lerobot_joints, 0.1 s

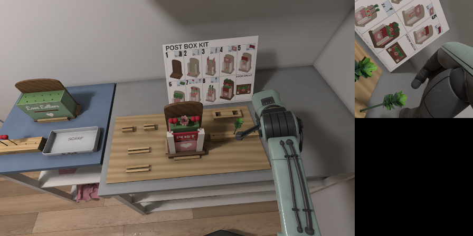R joints 20 -1 101 -22 -48 -6, 574 -250 961, 8 -48 -87, 95 -23 22, 25, tips 19 26 149, 20 87 150, 8 53 89, -13 48 80. Torso joints 815. Base. Camera 283 143 1506, 56 -12 -82, -28 -96 -5
{"j1.pos": 19.9, "j2.pos": -0.6, "j3.pos": 100.6, "j4.pos": -21.8, "j5.pos": -48.3, "j6.pos": -5.6, "grip.pos": 22, "thumb_x.pos": 19.0, "thumb_y.pos": 25.5, "thumb_z.pos": 148.7, "index_x.pos": 19.6, "index_y.pos": 86.7, "index_z.pos": 150.0, "middle_x.pos": 8.3, "middle_y.pos": 52.6, "middle_z.pos": 89.2, "ring_x.pos": -13.3, "ring_y.pos": 48.5, "ring_z.pos": 79.7, "t1.pos": 814.7, "forward.pos": 0.0, "left.pos": 0.0, "turn_left.pos": 0.0}

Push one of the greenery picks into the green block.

{"j1.pos": 19.7, "j2.pos": -0.8, "j3.pos": 97.5, "j4.pos": -23.1, "j5.pos": -45.2, "j6.pos": -4.2, "grip.pos": 22, "thumb_x.pos": 19.1, "thumb_y.pos": 25.3, "thumb_z.pos": 148.8, "index_x.pos": 19.4, "index_y.pos": 86.8, "index_z.pos": 150.0, "middle_x.pos": 8.2, "middle_y.pos": 52.6, "middle_z.pos": 89.3, "ring_x.pos": -13.3, "ring_y.pos": 48.6, "ring_z.pos": 79.1, "t1.pos": 814.7, "forward.pos": 0.0, "left.pos": 0.0, "turn_left.pos": 0.0}
